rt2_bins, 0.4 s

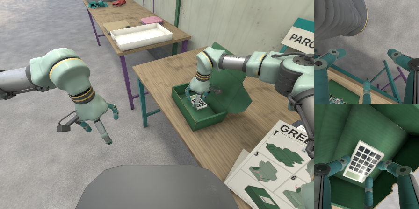R 600 -199 67, 0 0 -100, -34 94 0, 56, tips 0 -48 148, 24 20 146, -22 20 146. L 368 187 170, -5 -9 -99, 0 100 -9, 100, tips 0 58 147, 50 -29 147, -50 -28 147. Base. Head 0 48. Camera 105 1 592, 67 0 -75, 0 -100 0

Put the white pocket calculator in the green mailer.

0 129 128 105 128 128 128 181 128 128 128 128 128 128 128 128 128 128 128 128 128 128 128 76 128 128 128 128 128 128 128 128 128 128 128 128 128 128
